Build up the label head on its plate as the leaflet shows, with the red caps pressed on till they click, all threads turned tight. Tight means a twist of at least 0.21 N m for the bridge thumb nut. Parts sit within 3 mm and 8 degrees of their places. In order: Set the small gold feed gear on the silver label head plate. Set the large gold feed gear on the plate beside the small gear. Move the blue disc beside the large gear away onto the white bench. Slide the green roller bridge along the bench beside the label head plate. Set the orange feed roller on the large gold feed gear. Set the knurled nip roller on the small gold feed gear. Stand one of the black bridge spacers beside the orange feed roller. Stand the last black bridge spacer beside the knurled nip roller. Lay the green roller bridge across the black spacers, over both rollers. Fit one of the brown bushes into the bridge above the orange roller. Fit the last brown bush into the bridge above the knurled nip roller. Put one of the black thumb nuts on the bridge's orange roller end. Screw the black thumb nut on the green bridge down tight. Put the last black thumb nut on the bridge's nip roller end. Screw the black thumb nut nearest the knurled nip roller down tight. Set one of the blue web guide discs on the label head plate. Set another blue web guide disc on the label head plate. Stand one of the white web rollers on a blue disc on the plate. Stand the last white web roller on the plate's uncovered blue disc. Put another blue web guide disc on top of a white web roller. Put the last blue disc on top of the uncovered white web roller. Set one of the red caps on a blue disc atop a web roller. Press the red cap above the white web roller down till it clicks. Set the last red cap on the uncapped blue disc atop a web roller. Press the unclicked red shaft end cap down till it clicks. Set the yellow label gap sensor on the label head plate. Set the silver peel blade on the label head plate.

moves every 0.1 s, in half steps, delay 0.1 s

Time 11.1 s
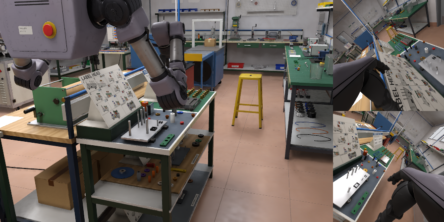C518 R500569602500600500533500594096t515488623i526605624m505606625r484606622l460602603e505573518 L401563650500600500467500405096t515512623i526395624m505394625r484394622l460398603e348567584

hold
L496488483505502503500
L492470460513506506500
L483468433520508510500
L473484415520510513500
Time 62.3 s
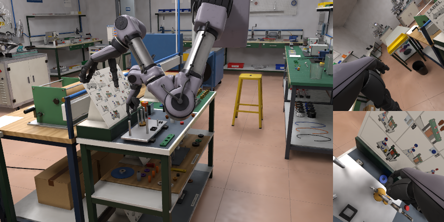C518 R461632659550587496417549529000t533578594i526610621m505541564r489537558l473537555e534582633 L441561525485598485597512478096t515512623i526395624m505394625r484394622l460398603e510571481

hold
hold
hold
R500484500
R500466500
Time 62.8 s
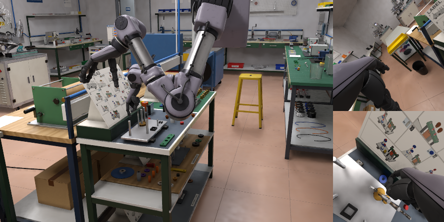C518 R461631659550586496418549529000t533578594i526610621m505541564r489537558l473537555e534582633 L441561525485598485597512478096t515512623i526395624m505394625r484394622l460398603e510571481

R500458500
R500460500
R500474500
hold
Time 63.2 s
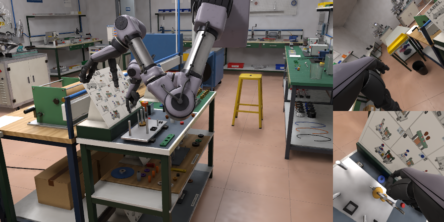C518 R461624659550587496418549529000t533578594i526610621m505541564r489537558l473537555e533582633 L441561525485598485597512478096t515512623i526395624m505394625r484394622l460398603e510571481

hold
hold
Rt500498503i500500501
Rt499485516i500498502m500500501r500501501
Rt494456530i500496503m500501505r500501503l500500501
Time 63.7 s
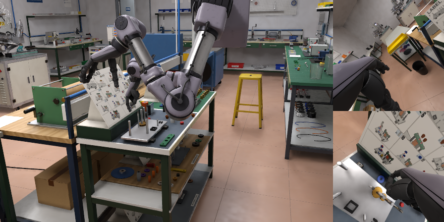C518 R461623659550586496418549529000t533578595i527611621m505541564r489537558l473537555e533582633 L441561525485598485597512478096t515512623i526395624m505394625r484394622l460398603e510571481

Rt487429528i499495503m500500506r500501504l500500502
Rt486433515m500502508r500502506l500501504
Rt488450500i500497501m500503506l500501504
Rt493473495r500502503
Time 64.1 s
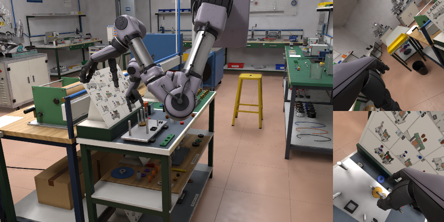C518 R461623659550586496418549529044t522515628i526606624m505541570r489538563l473537557e533582633 L441561525485598485597512478096t515512623i526395624m505394625r484394622l460398603e510571481

Rt496487497
hold
hold
hold
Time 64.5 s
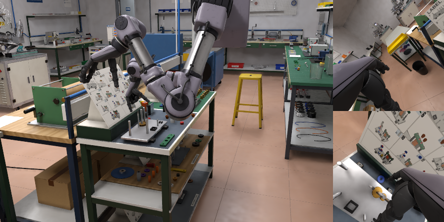C518 R461623659550586496418549529072t515488623i526605625m505544574r489540566l473537559e533582633 L441561525485598485597512478096t515512623i526395624m505394625r484394622l460398603e510571481

R497500501501506503500t500501500i499495501
R496500502501514506500t500504501i499492501
R493500503502524508500t500507501i499489501
R492498502504532512500t500510501i499490500
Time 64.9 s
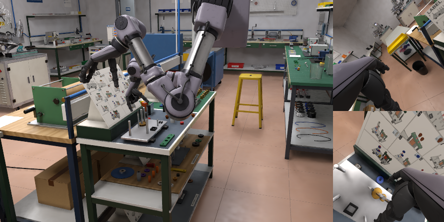C518 R460623659548587494418547533068t515489623i525600626m505544574r489540566l473537559e533582633 L441561525485598485597512478096t515512623i526395624m505394625r484394622l460398603e510571481

R492500502504534512500t500511501i499490500
R493502503505534510500t500511500i499490500
R492502505505534510500t500511500i499489500
R492502502507534511500t500511500i500495500
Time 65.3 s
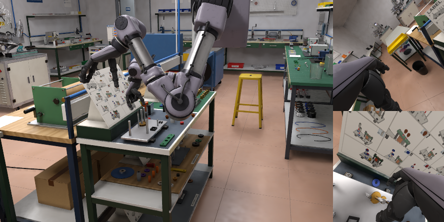C518 R458623660538592486426539555046t515504625i524585626m505544574r489540566l473537559e535582632 L441561525485598485597512478096t515512623i526395624m505394625r484394622l460398603e510571481

R493502500508534510500t500510500i500496500
R493502500508536510500t500503500i500497500
R490502501510536511500t500502500
R490504501511536509500t500501500
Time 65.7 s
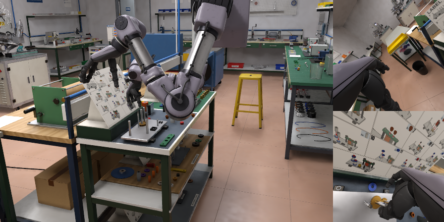C518 R456623660526595483441530575034t515513625i523579626m505544574r489540566l473537559e535583629 L441561525485598485597512478096t515512623i526395624m505394625r484394622l460398603e510571481

R491506499509534508500t500502500i500499500
R490506501509534508500t500504499i500494499m500500499
R492508502510534506500t499500500i500499500m500499500
R493510500511534505500t500501500i500501500
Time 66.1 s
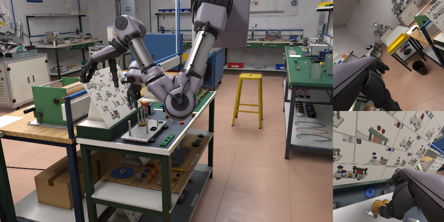C518 R453625660516597484460521589029t515516624i523575625m505544574r489540566l473537559e534582624 L441561525485598485597512478096t515512623i526395624m505394625r484394622l460398603e510571481

R491510499513534506500t500499500m500500501
R490512501513536506500
R490514501512534503500
R491516499512534503500
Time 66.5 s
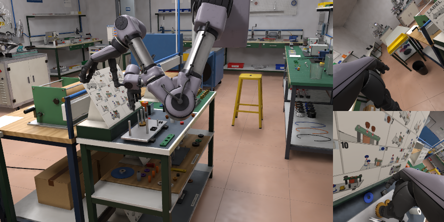C518 R451627661509599489484512598031t515515624i523577626m505543575r489540566l473537559e531581621 L441561525485598485597512478096t515512623i526395624m505394625r484394622l460398603e510571481

R491518499513534501500
R491522499512534500500
R490530501512530500500
R491534499509524501500
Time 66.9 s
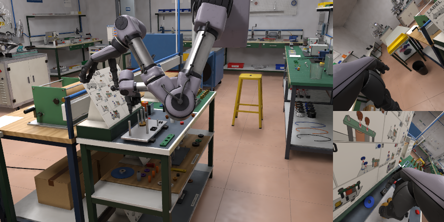C518 R449631661507600496509503600031t515515624i523578626m505544575r489540566l473537559e524579619 L441561525485598485597512478096t515512623i526395624m505394625r484394622l460398603e510571481

R496532500506516501500
R497528501503510499500
R499518502
R500510500500502500500
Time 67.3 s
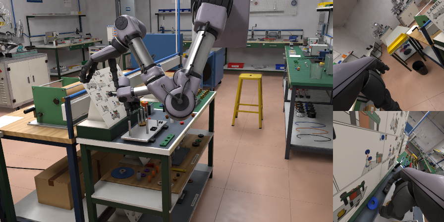C518 R448638661507600500519499598031t515515624i523578626m505544575r489540566l473537559e520577619 L441561525485598485597512478096t515512623i526395624m505394625r484394622l460398603e510571481

hold
hold
hold
R501502498503498499500
R502506497
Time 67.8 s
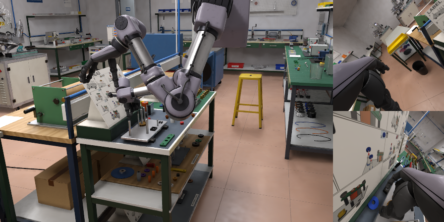C518 R448639661506600500520499598031t515515624i523578626m505544575r489540566l473537559e519577620 L441561525485598485597512478096t515512623i526395624m505394625r484394622l460398603e510571481

R502522497
R500536500
R499546502
R500548500
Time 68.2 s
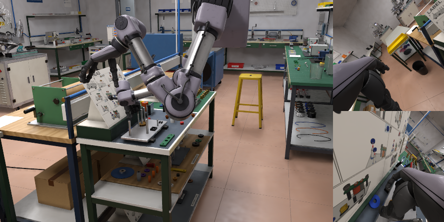C518 R449643661507600501519498598031t515515624i523578626m505544575r489540566l473537559e519577619 L441561525485598485597512478096t515512623i526395624m505394625r484394622l460398603e510571481

R501550498
R500548500
R499538502
R500528500
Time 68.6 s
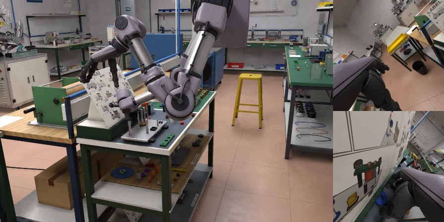C518 R448653661507600501519498598031t515515624i523578626m505544575r489540566l473537559e515575621 L441561525485598485597512478096t515512623i526395624m505394625r484394622l460398603e510571481

R500514500
hold
hold
Rt501502500i500498500
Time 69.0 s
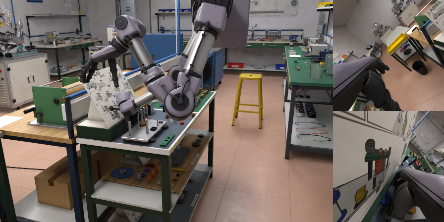C518 R448656661507600501519498598031t514515624i523578626m505544575r489540566l473537559e513574622 L441561525485598485597512478096t515512623i526395624m505394625r484394622l460398603e510571481

Rt501506500i499495500
Rt501509500i499492500
R503504499t501502500i500499500
Rt502507500i500495499m500500498r500500499l500500499
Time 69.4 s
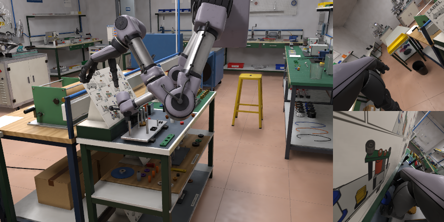C518 R448656661506600501519498598024t514519624i523572626m505544575r489540566l473537559e513575622 L441561525485598485597512478096t515512623i526395624m505394625r484394622l460398603e510571481

Rt502511499i499491498m500500497r500500497l500500497
Rt502513499i499489498m500500497
Rt502512498m500500497r500500497
Rt502513498i499490498m500500497r500500497l500500498
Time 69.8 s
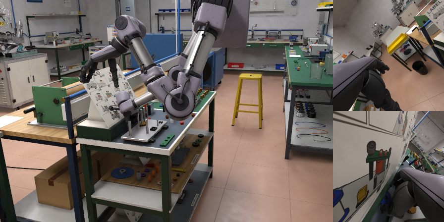C518 R448656660506600500519498598022t514520624i523570625m505544572r489540563l473537557e513574622 L441561525485598485597512478096t515512623i526395624m505394625r484394622l460398603e510571481

Rm500500497l500500498
Rm500500497r500500497l500500498
R504502500m500500497r500501497l500500498
R504486500
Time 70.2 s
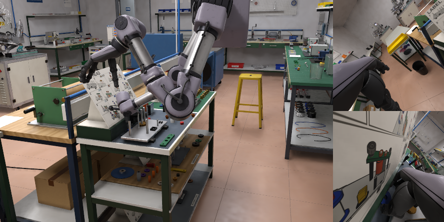C518 R448656660506600500519498598021t513521624i523570625m505544568r489540560l473537555e513574622 L441561525485598485597512478096t515512623i526395624m505394625r484394622l460398603e510571481

R504464500m500500497r500501498l500501498
R500434500t502508499i499493499m500500497r500501498
R500414504t502505499i500496499m500501498r500501499
R503412525501496498500t501502500i500499500m500501500r500500501l500501500
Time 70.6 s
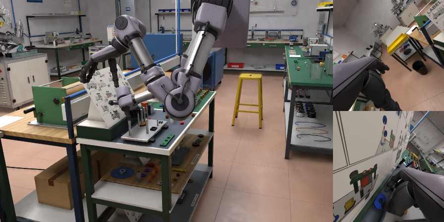C518 R448647661506600501519498598010t515529623i522563624m505544564r488542557l473538552e517576620 L441561525485598485597512478096t515512623i526395624m505394625r484394622l460398603e510571481

R506418551501488498500t499497501i500504501m500500507r500499506l500499505
R509442562501486498500t499498501
R508474540i500503501m500500506r500499506l500499505
Rt500499500m500500505r500499505l500500503
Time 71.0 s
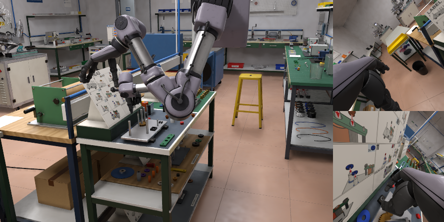C518 R450632671507600502512497599014t515526624i522567625m505544570r489541562l473537557e522579624 L441561526485598486597512478096t515512623i526395624m505394625r484394622l460398603e510571481

hold
R500500500498498499500
R504498500495492497500l500500501
R507496500493486493500
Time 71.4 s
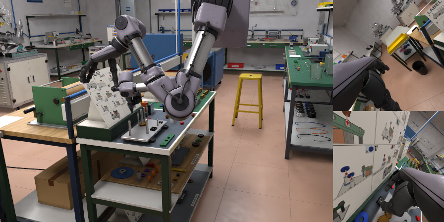C518 R450632671508600501510498599015t515526624i522567625m505544574r489540566l473538559e523579625 L441561525485598485597512478096t515512623i526395624m505394625r484394622l460398603e510571481

R511494497490478489500
R513494498488472485500
R515494498487470483500
R515494498486468482500
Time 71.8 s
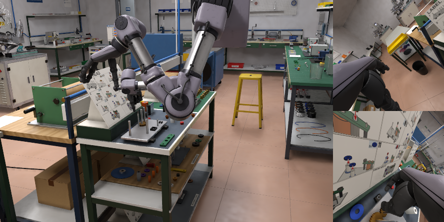C518 R453631670516599495494506600015t515526624i522567625m505544574r489540566l473538560e525580626 L441561525485598486597512478096t515512623i526395624m505394625r484394622l460398603e510571481

R515494495488468481500
R515494495489470479500
R515494495489468479500
R514494497489468479500
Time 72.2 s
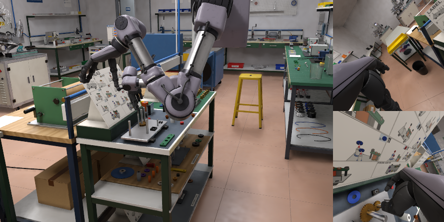C518 R456630669532594492473517595015t515526624i522567625m505544574r489540566l473538560e527580628 L441561525485598485597512478096t515512623i526395624m505394625r484394622l460398603e510571481

R515496495492468479500
R514494492495468478500
R514496492495468478500
R516496493498468477500
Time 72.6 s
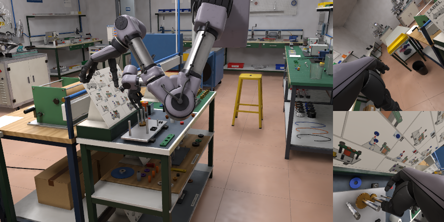C518 R460628668548588497455527585015t515526624i522567625m505544574r489540566l473538560e527580628 L441561525485598485597512478096t515512623i526395624m505394625r484394622l460398603e510571481

R516496493498470477500
R515498491499470478500
R514498492499470478500
R514500492501472479500
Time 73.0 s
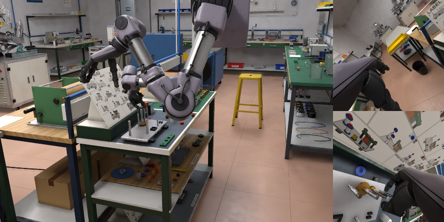C518 R464627667560579508442537573015t515526624i522567625m505544574r489540566l473538560e527580626 L441561525485598485597512478096t515512623i526395624m505394625r484394622l460398603e510571481

R513502494503476483500
R509502496503482488500
R506502499
R503502499
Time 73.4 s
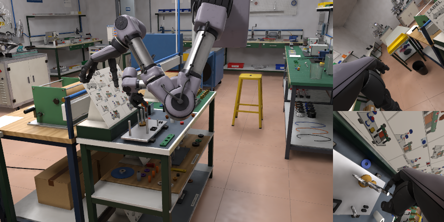C518 R466627666567572519436543564015t515526624i522568626m505544574r489540566l473538560e528581623 L441561525485598485597512478096t515512623i526395624m505394625r484394622l460398603e510571481

hold
Ri500498500
B499500502
B497501513
Ri500497500 B492503529
Ri500499500 B489505542
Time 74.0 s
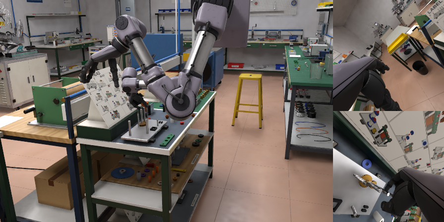C518 R466627665567572520435543563015t515526624i522567626m505544574r489540566l473538560e527581623 L442561524485598485597512480096t515512623i526395624m505394625r484394622l460398603e512571480

B488505542
Ri500501500 B492504531
hold
hold
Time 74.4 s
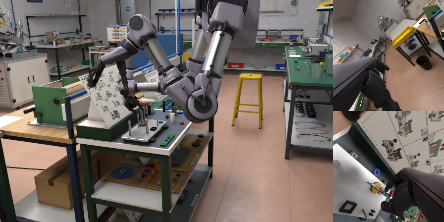C518 R461627653564572527429543556014t515526624i522566626m505544574r489540566l473538560e526581617 L451561510487598484599512490096t515512623i526395624m505394625r484394622l460398603e526571473

R498498503500500500500
hold
hold
hold
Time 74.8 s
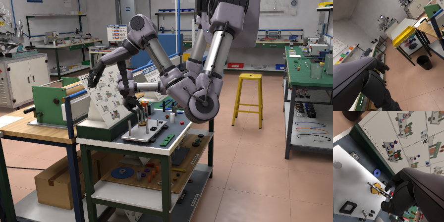C518 R460627652564572527429543555015t515526624i522567626m505544574r489540566l473538560e526581617 L452561509487598484599512490096t515512623i526395624m505394625r484394622l460398603e526571473

R500488500
R500476500
R500470500
R500472500
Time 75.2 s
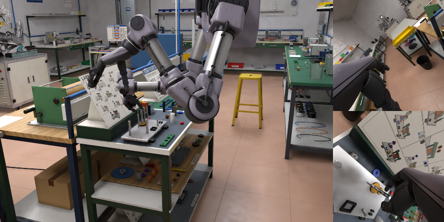C518 R460625652564572527428543555015t515526624i522567626m505544574r489540566l473538560e526581617 L452561509487598484599512491096t515512623i526395624m505394625r484394622l460398603e526571473

R500482500
hold
hold
hold
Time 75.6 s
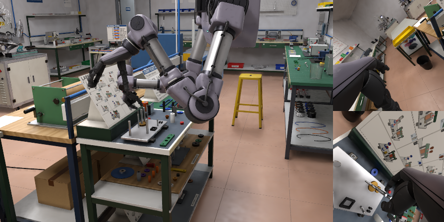C518 R460621652564572527429543555015t515526624i522567626m505544574r489540566l473538560e526580616 L452561509487598484599512491096t515512623i526395624m505394625r484394622l460398603e526571473

Rt504502501i500504500m500500501
Rt528515497i502519501m500501516r500499506l500500501
Rt547534485i505547493m500526544r500508533l501499513
Rt546551468i506561480m500578545r497550553l496522539
Rt521559457i506554472m500600516r492594532l487565537
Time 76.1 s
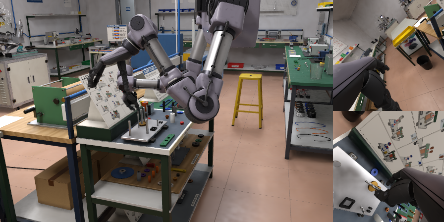C518 R460621652564572527429543555015t553546618i525600624m505554607r489541587l473536568e526580617 L452561509487598484599512491096t515512623i526395624m505394625r484394622l460398603e526571473

Rt496547464i503530479m500584483r491595498l483581512
Rt486528479i502512488l487560490
Rt491509495i500502498m500512489
Rt495498505i499493507m500477515r501495504l499504497
